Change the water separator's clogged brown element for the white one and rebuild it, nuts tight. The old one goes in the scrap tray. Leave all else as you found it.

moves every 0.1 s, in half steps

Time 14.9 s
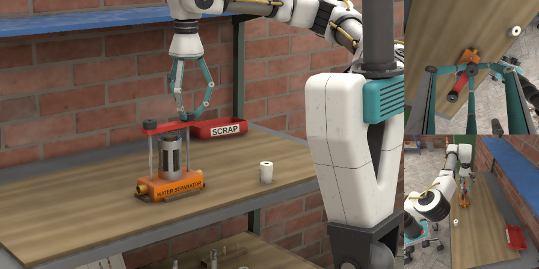C516 R488605656500600500573500432027t500480698i518510699m483509699e577546673

R501498496501348503500
R501496496502368501500
R501498498502394501500t500511497i485490495m516494495e503512503
R501498498500432500500t500504499i495497498m505498498
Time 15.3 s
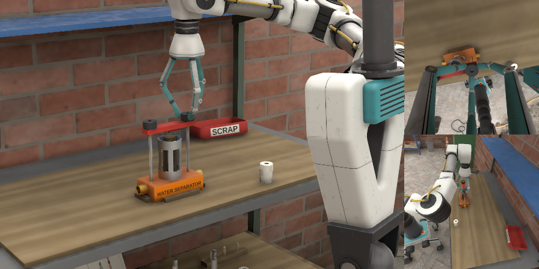C516 R488605656500600500600500497028t500480698i518511699m483510699e577549673

Rt500499500i501500500m499500500
Rt500499500i501500500m499500500
Rt500498500i501500500m499501500
Rt500498500i502501500m499502500
Rt500498500i503501500m499502500
Ri502501500m498502500
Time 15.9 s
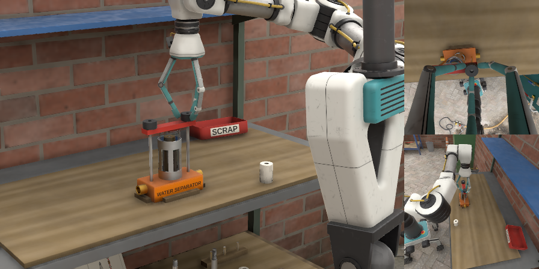C516 R488605656500600500600500507035t500476699i521512699m480511699e577549673

R501496496500504500500t500498500m497501500
R501496496500526500500i501501500m497501500
R501496496500554500500t500498501
R499498497500592500500
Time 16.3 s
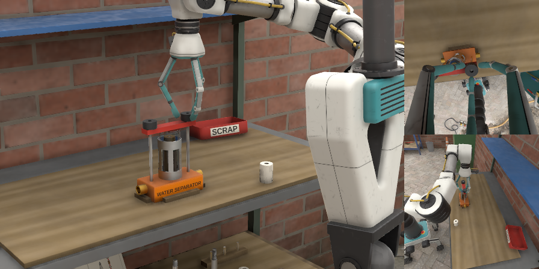C516 R488605656500600500600500495040t500474699i523513699m477513699e577549673

R499498497500622500500e503486499
R499498497501644498500
R500496496501652498500m500500501
R501496496501654498500
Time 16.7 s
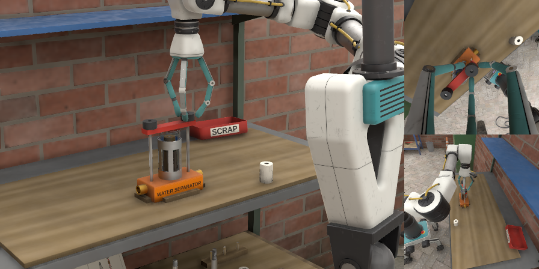C516 R488605656500600500572500430041t500473700i523513699m477513699e577546673

R501498496500654500500e506478496
R501498496500656500500
R500498496500656500500
R500498496500656500500e504480495
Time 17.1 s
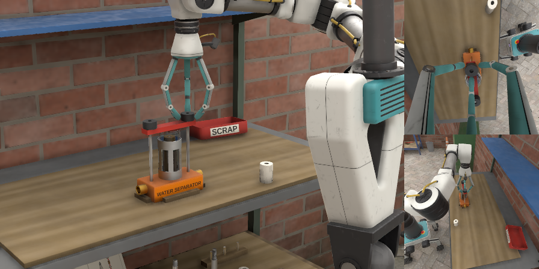C516 R488605656500600500493500400041t500473700i523513699m477513700e578543672

R499498497500656500500
R501496498500656500500
R501496496500656500500e502480494
R501498498500656500500
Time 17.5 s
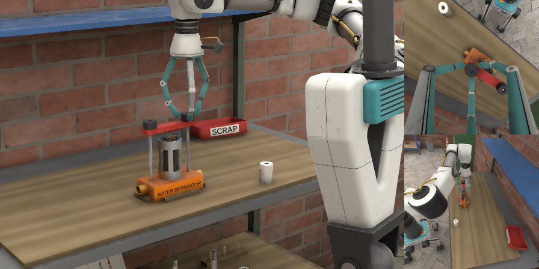C516 R488605656500600500420500441041t500473700i523513699m477513700e579540671

R499498497500654500500e503476493
R501498498500654500500
R500496496500654500500e506474491
R501498496498656499500
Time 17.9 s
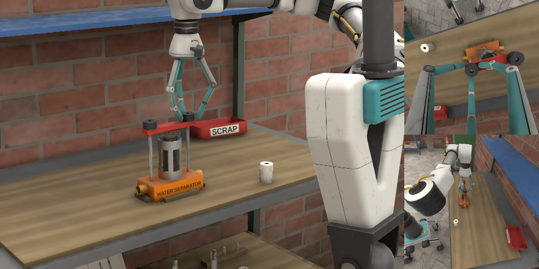C516 R488605656500600500403500522041t500473700i523513699m477513700e579535670

R501498496500656500500e502472490
R501496498500656500500
R501498498500656500500e506472490
R501496496500656500500
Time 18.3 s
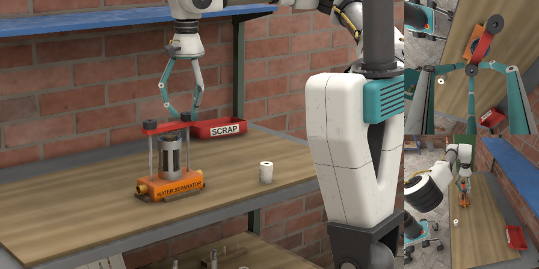C516 R488605656500600500454500589041t500473700i523513699m477513700e579531668

R501498496500656500500e503468486
R500496496500656500500
R500496496500652500500
R500498496500632500500e501476487
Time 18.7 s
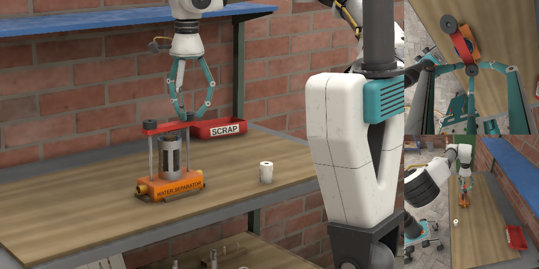C516 R488605655500600500538500592041t500473700i523513699m477513700e580525666

R501498498500606500500t500503500i498499501m503498500
R501498498500566500500t500505500i494496501m505497500
R501496498500534500500t500505500i496498500m505497500
Rt500505500i495497500m505497500
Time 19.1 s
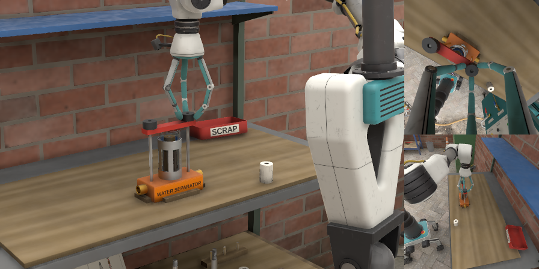C516 R488605656500600499576501565032t500478700i520511700m481511700e580523664

Rt500505500i499500500m504498500
Rt500506498i491495497m509495497
Rt500512495i483490493m516491493
Rt500516494i477487491m522487491
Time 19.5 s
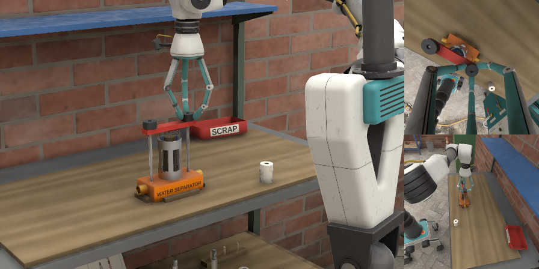C516 R488605656500600499577501564028t500480699i518510699m483510699e580523664

hold
Rm521488492
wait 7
R499496497502476501500
R499496497502446501500
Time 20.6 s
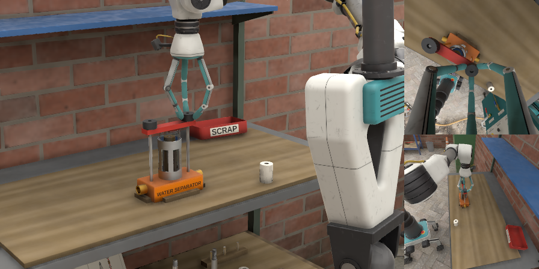C516 R488605656500600500573500568027t500480699i517511699m482509699e580523664

R501496498500406500500e499524513
R501496498500376500500i481486492m522490491
R501496498500356500500e500530515
R499496497500348500500
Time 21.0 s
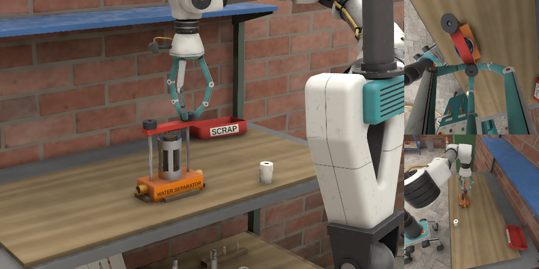C516 R488605656500600500515500599027t500480699i518511699m483509699e580527666

R499494497500346500500
R499496497500346500500e499534514
R499496497499344502500
R500494496499344502500e500526511
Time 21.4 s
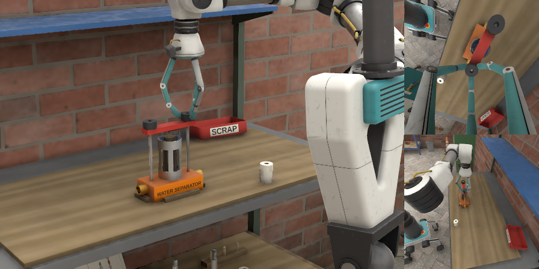C516 R488605656500600499435501576027t500480699i518510699m483509699e579532668

R500496496500344500500
R500494496502344501500
R500496496502344501500i481485492e494526509
R500494496500344500500
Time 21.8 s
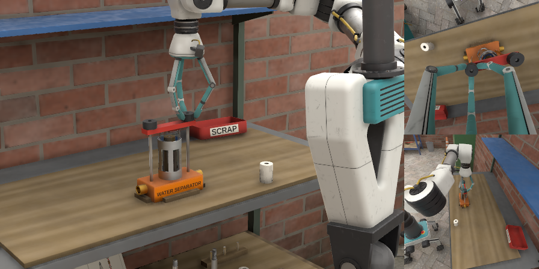C516 R488605656500600500400500499027t500480699i518510699m483509699e579536670

R501494496500344500500
R501496496500344500500e497524507
R501496496500344500500
R501494496502344501500
